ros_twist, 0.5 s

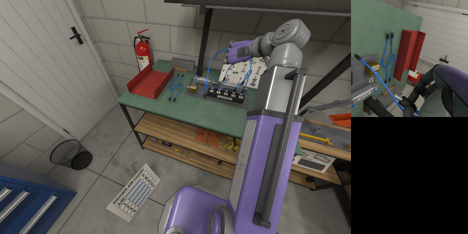R 644 136 1144, 87 5 -50, -21 94 -27, 0, tips 18 36 104, 19 58 105, 7 32 69, -8 29 63, -17 31 56. Base. Head 20 50. Camera 28 198 1396, 60 22 -77, 34 -94 0

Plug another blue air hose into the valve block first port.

twist: {linear: {x: 0.049, y: 0.028, z: -0.112}, angular: {x: 0.03, y: -0.04, z: 0.03}}
gripper: {position: 0.000}
thumb: {thumb_x: 0.002, thumb_y: 0.002, thumb_z: -0.003}
index: {index_x: 0.000, index_y: 0.000, index_z: 0.000}
middle: {middle_x: 0.000, middle_y: 0.000, middle_z: 0.000}
ring: {ring_x: 0.000, ring_y: 0.000, ring_z: 0.000}
little: {little_x: 0.000, little_y: 0.000, little_z: 0.000}
cmd_vel: {linear: {x: 0.000, y: 0.000}, angular: {z: 0.000}}
head: {pan: 0.00, tilt: 0.00}
